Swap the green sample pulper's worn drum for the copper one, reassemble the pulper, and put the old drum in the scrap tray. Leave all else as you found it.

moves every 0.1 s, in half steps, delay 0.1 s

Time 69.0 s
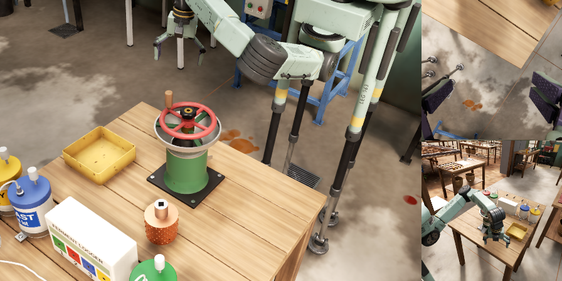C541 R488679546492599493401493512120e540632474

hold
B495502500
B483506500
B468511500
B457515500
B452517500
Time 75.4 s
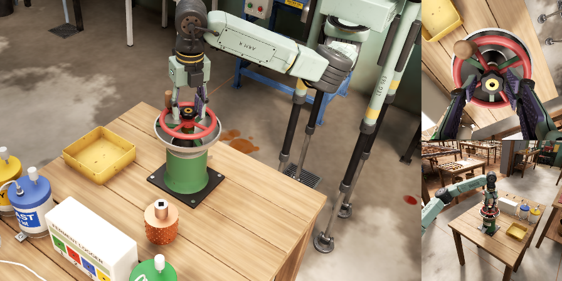C541 R497665465500600500592500540050e581637476

R500500500500500500460
R500500500500500500460
R500500500500500500460
R500500500500500500460
R500500500500500500461
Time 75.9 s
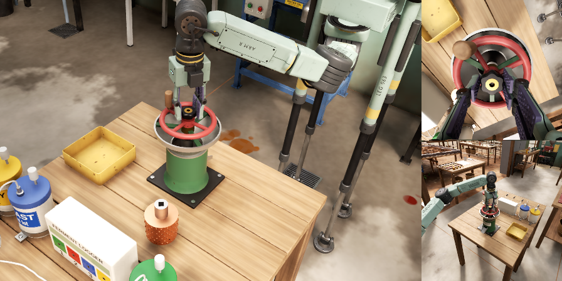C541 R497665465500600500592500540038e581637476

hold
R500500500500492500500
R500500500500456500500
R500500500500416500500
R500500500500394500500
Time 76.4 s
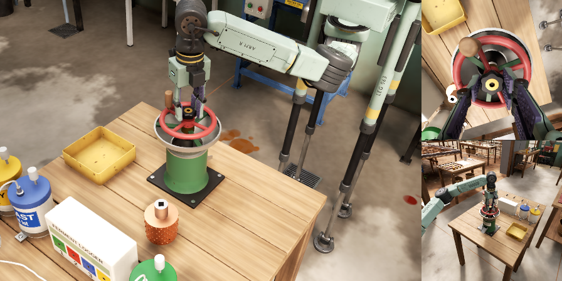C541 R497665465500600500581500558037e581637476

R500500500500394500500
R500500500500394500500
R500500500500396500500
R498500501500394500500
R498498501500394500500
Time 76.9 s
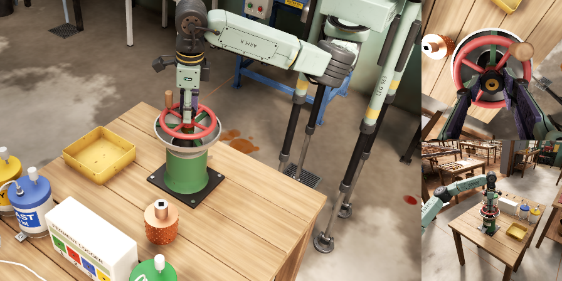C541 R497665465500600500496500600037e582634477

R498498501500394500500
R498498501500396500500
R498498501500394500500
R498498501500394500500
R498498501500394500500
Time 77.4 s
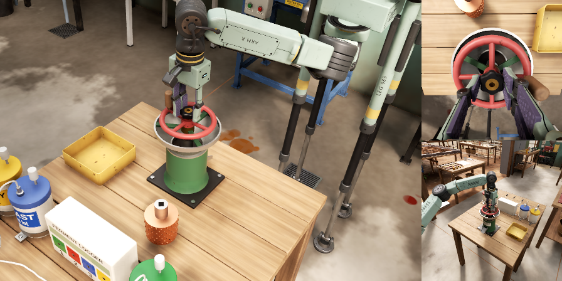C541 R498665465500600500414500551037e583631478

R498498501500394500500
R498498501500396500500
R496498502500396500500
R496496502500396500500
R496496500500394500500
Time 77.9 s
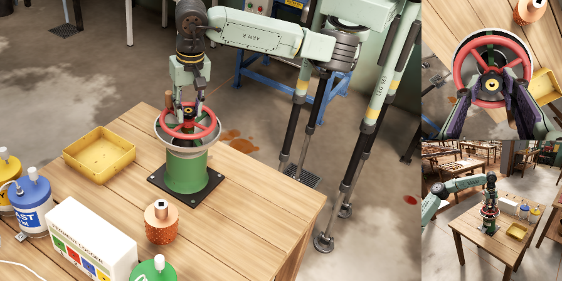C541 R498665465500600500410500457037e584626480

R497496499500394500500
R497496499500400500500
R497496499500440500500
R496496500500476500500
hold
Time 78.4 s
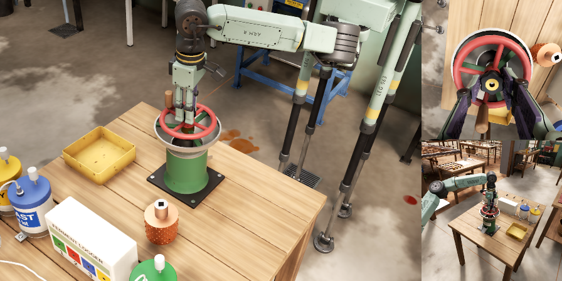C541 R498664465500600500465500406037e584622482

hold
R497496499501508502510
R497496499501522502509
R497496499500558500500
R498500501500594500500
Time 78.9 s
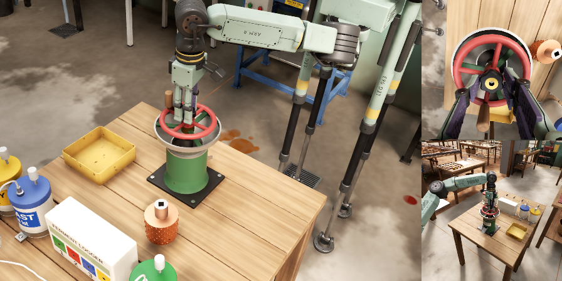C541 R497664465500600500454500411044e584623482

R500502500500608500500
R502502499500610500500
R500500500500612500500
R500500500500612500500
R500500500500612500500
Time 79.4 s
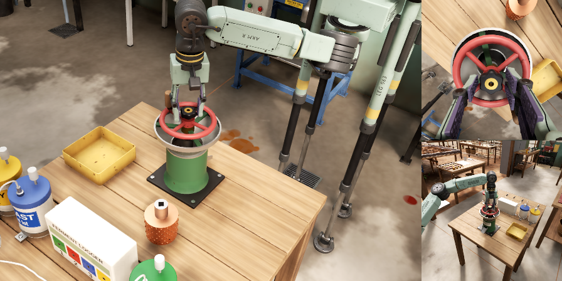C541 R497664465500600500400500492046e583627480

R500500500500610500500
R500502500498612501500
R498500501500612500500
R500500500500612500500
R500500500500614500500
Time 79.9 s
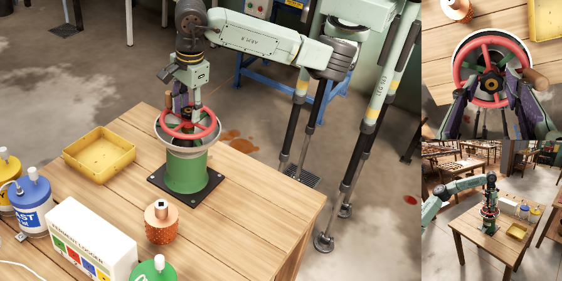C541 R497664465500600500443500582046e582631478

R500502500500610500500
R498500501500612500500
R500502500500612500500
R500500500500614500500
R500500500500614500500
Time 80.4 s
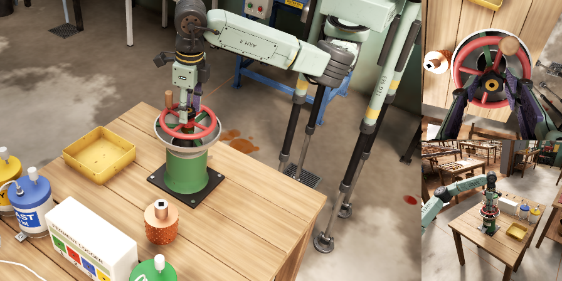C541 R497664465500600500542500591046e581634477

R500500500500612500500
R500502500500610500500
R500500500500612500500e503498501
R500500500500612500500
R502500499498610501500
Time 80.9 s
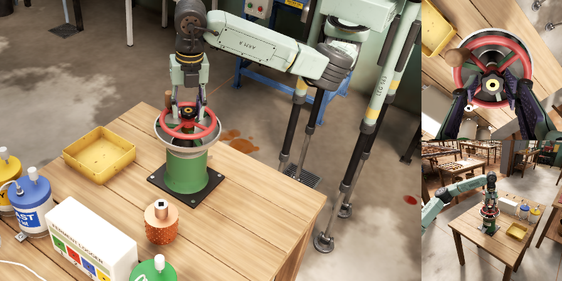C541 R497664465500600500600500508046e581636476

R500502500500610500500
R500500500500612500500
R498500501500614500500
R500500500500602500500
R500500500500566500500
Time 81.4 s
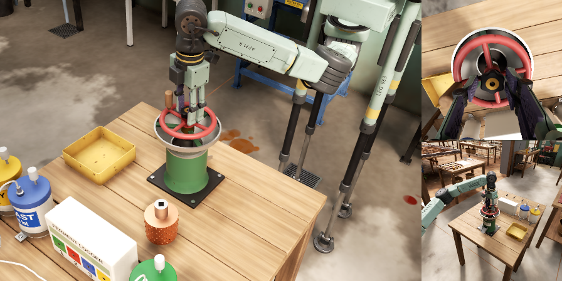C541 R497665465500600500558500418046e580638476

R500500500500524500500
hold
hold
R500500500500492500460
R500500500500478500460
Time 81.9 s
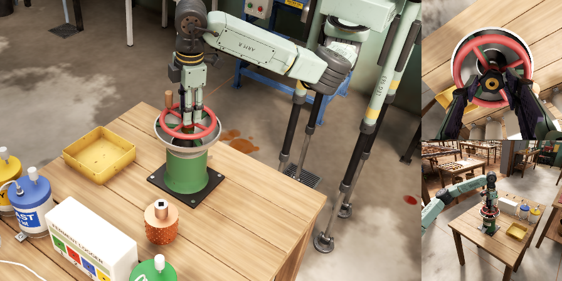C541 R497665465500600500541500409046e580638476

R500500500500442500460
R500500500500408500460
R501500502500392500500
R501498502500390500500
R499498503500390500500
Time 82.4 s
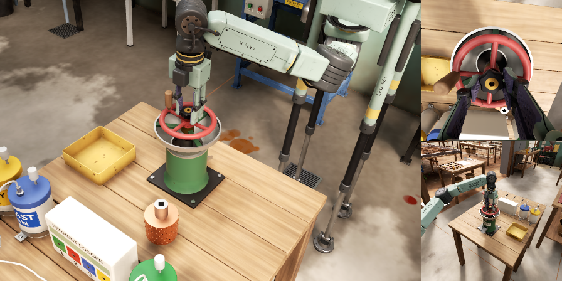C541 R497665464500600500591500458038e581637476

R499498503500388500500
R499498503500388500500
R498498501500386500500
R496498502501386502500
R496498502501390502500
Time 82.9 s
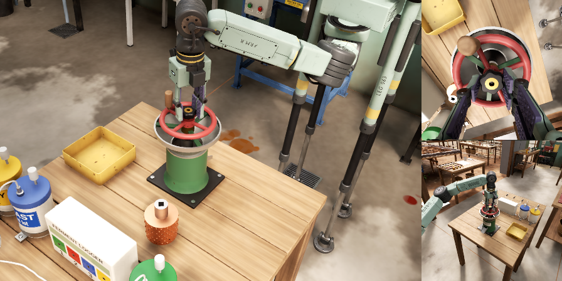C541 R498665465500600500582500557038e582634477

R496498502501386502500
R496498502501388502500
R496498502501390502500
R496498500501388502500
R496496500501388502500
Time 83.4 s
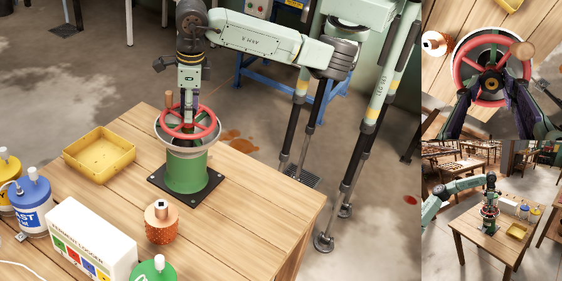C541 R498664465500600500492500600038e583630478

R496496500501388502500
R496496500500388500500
R495496498500388500500
R496496497499388503500
R496496497498388501500
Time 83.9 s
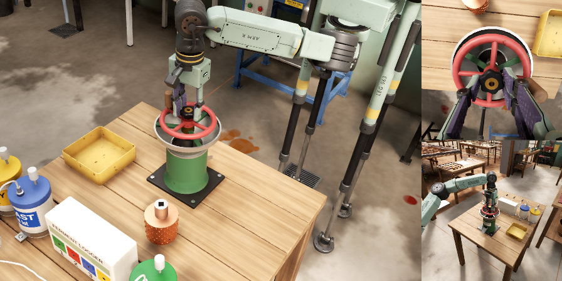C541 R498664465501600501409500542038e583626480

R496496497498390501500e499496503
R496496497498386501500
R499496498498388501500e497502499
R499496498498386501500
R499496498500386500500
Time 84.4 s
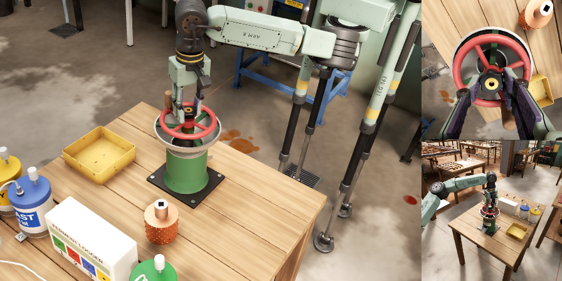C541 R497664465500600500418500443038e584625481

R499496498500396500500
R499496498500434500500
R500496500500474500500
hold
hold
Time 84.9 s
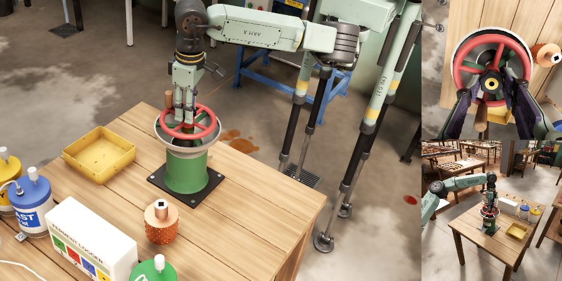C541 R497664465500600500466500406038e584622482

R500496500500508500510
R500496500500522500509
R500498500500556500500
R500502500500592500500
R500502500500610500500
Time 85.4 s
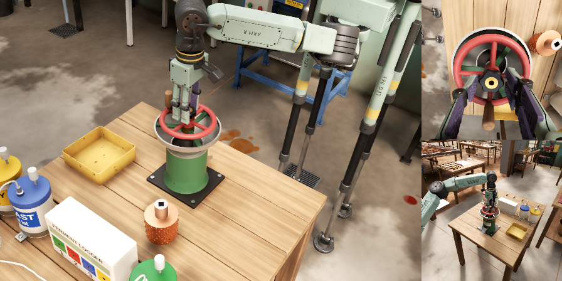C541 R497664465500600500440500420047e584623482

R500500500498614501500
R500500500498612501500
R502500499499612498500
R500502500499612498500
R500502500500612500500
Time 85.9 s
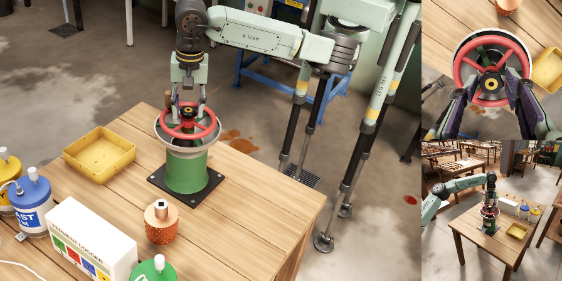C541 R497664465500600500401500512047e583628479

R500502500500612500500
R500500500500612500500
R500500500500610500500
R500500500500610500500
R500500500500610500500
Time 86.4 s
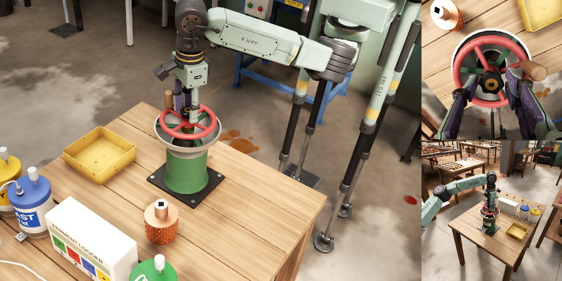C541 R497664465500600500461500592047e582632478

R498500501500612500500
R500502500500614500500
R500500500500614500500
R500500500500612500500
R500500500500612500500
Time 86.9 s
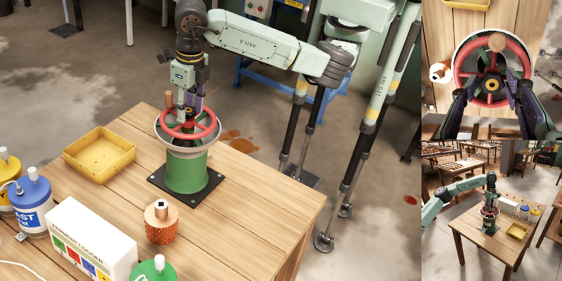C541 R497664465500600500561500579047e581635477

R500502500500610500500
R500502500500612500500e500496500
R500500500500610500500
R500498500498612501500
R500500500500612500500
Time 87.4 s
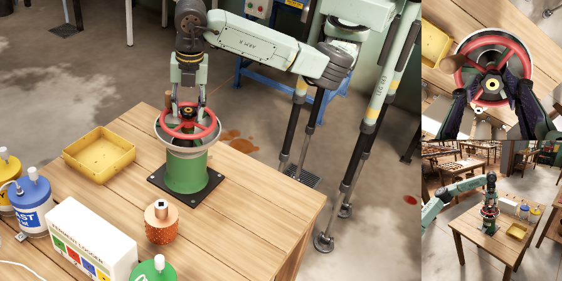C541 R497664465500600500599500487047e581636477

R500500500500612500500
R500500500500612500500
R502502499500604500500
R500502500500566500500
R500500500500522500500
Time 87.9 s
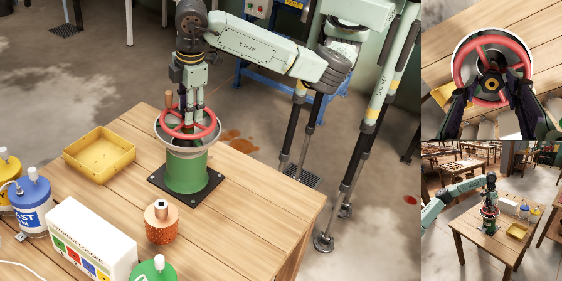C541 R497664465500600500544500410047e580638476

hold
hold
R500500500500492500460
R500500500500478500460
R500500500500442500460
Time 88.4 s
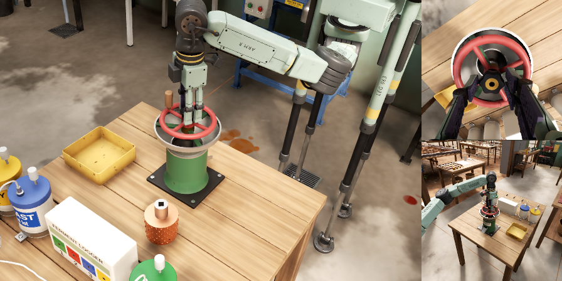C541 R497664465500600500544500410044e580638476

R500500500500408500460
R500498500500392500500
R500498500500390500500
R498498501500390500500
R498498501500388500500
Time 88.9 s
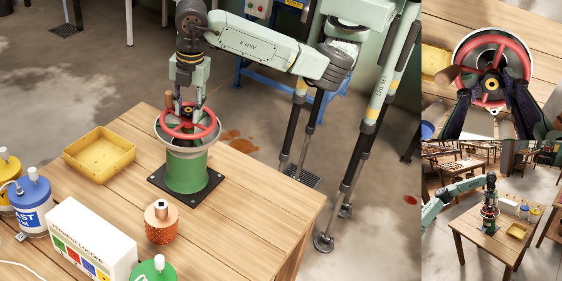C541 R497664465500600500597500477037e581636476

R498498501500386500500
R498498501500388500500
R498498501500386500500
R498498501500388500500
R498498501500386500500
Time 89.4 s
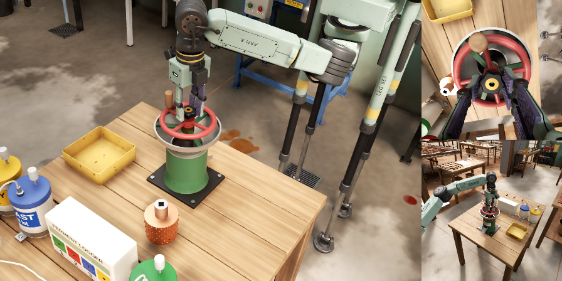C541 R498664465500600500568500573037e582633477

R498498501501388502500
R496498502501390502500
R496498502500388500500
R496496502500386500500
R496496500501388502500
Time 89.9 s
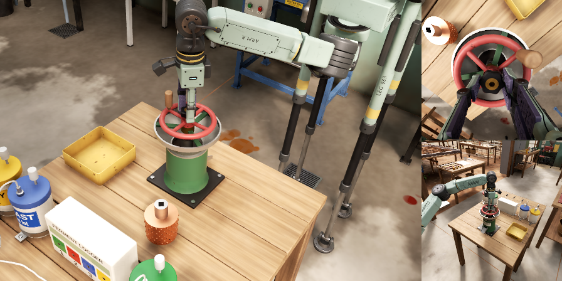C541 R498664465500600500471500596037e583629478

R496496500501386502500
R497496499500390500500
R497496499500390500500
R497496499499386503500
R497496499498388501500e501498502
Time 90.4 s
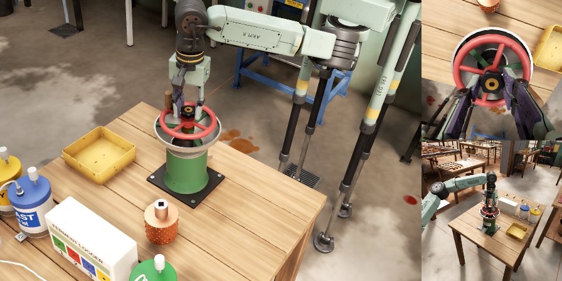C541 R498664465500600500403500523037e584625480

R497496499500388500500
R497496499498386501500e499498503
R497496499498388501500e497504499
R497496499500388500500
R497496499500394500500
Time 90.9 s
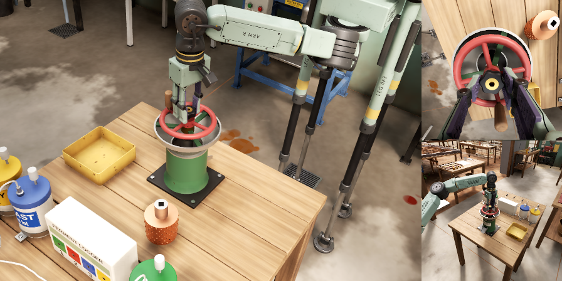C541 R498664465500600500431500427037e584625481

R499496498500434500500
R499496498500476500500
hold
hold
R499496498500508500510
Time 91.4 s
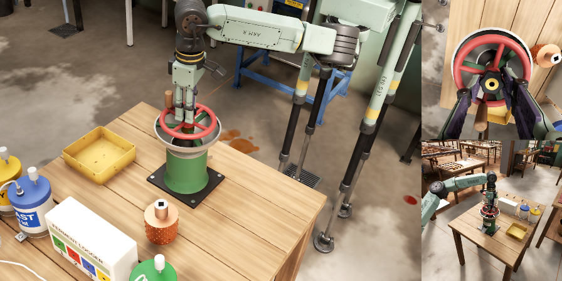C541 R497664465500600500466500406037e584623482

R499496498500522500500
R499496498500558500500
R498500501500594500500
R500502500500608500500
R501500502500610500500
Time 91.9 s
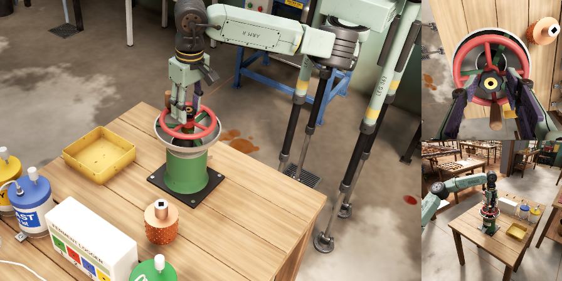C541 R497664465500600500418500443047e583626480

R500500500500612500500
R500500500500610500500
R500500500500612500500
R500502500498610501500
R500502500500614500500
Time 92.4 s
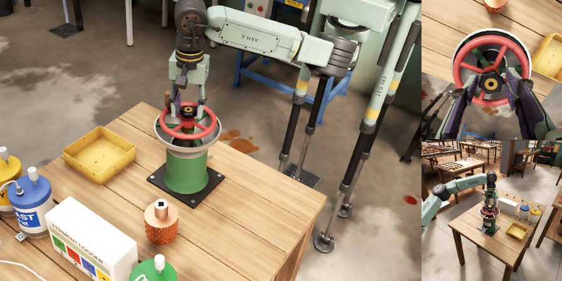C541 R497664465500600500406500533047e582629479

R502500499500612500500
R500500500500614500500
R500500500500610500500
R498500501500612500500
R500502500500612500500
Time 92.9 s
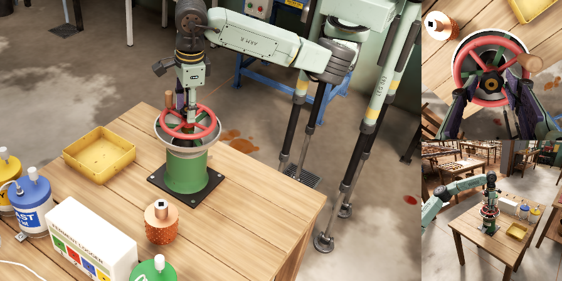C541 R497664465500600500481500598047e582633478

R500502500500612500500
R500500500500612500500
R500500500500612500500
R500500500500612500500
R500500500500610500500e500498500
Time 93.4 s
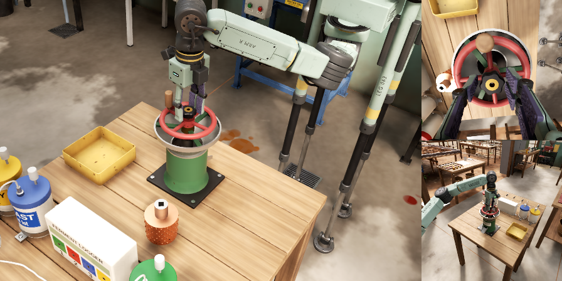C541 R497664465500600500582500557047e580636477

R500500500500612500500
R500500500498614501500
R500502500500612500500
R500500500500612500500
R500500500500614500500e501492502
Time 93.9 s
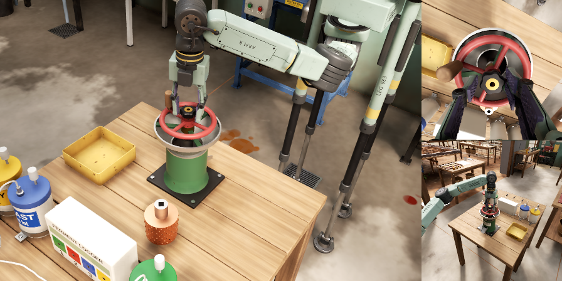C541 R497664465500600500594500467047e580637476

R500500500500612500500e506486504
R500500500500602500500
R500500500500564500500
R500502500500524500500
hold
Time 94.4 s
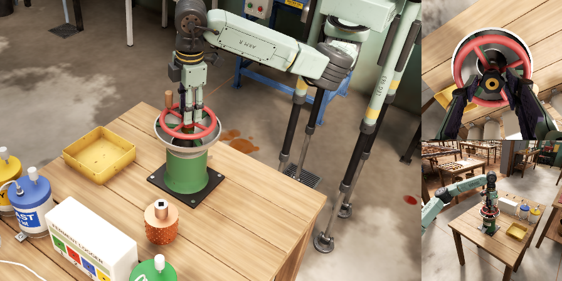C541 R497664465500600500541500409047e581636476

hold
R500500500500492500460
R500500500500480500460
R500498500500444500460
R500498500500408500460
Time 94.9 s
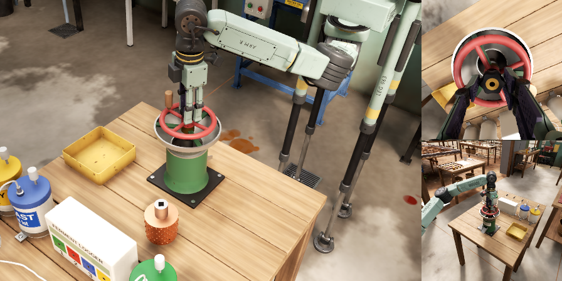C541 R497664465500600500552500414039e581636476

R500498500500392500500
R500498500500390500500
R500498500500390500500
R498498501500390500500
R499498503500386500500
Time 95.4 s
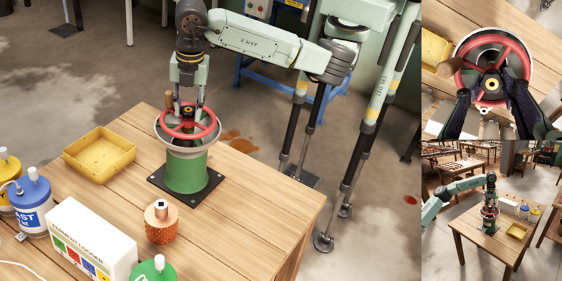C541 R497664465500600500600500497037e582633477

R499498503500386500500
R498498501500388500500
R498498501500388500500
R498496501501390502500
R496496502501386502500
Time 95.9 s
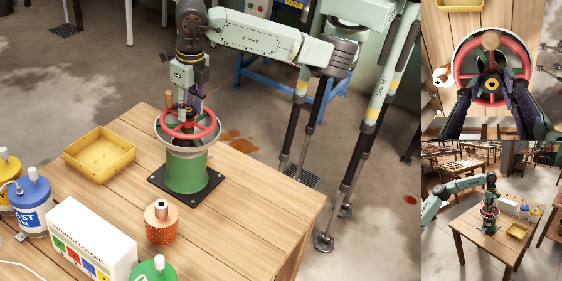C541 R498664465500600500543500590037e583629479

R496496502500386500500
R496496502500388500500
R496496500501388502500
R496496500499388503500e502492504
R496496500499386503500
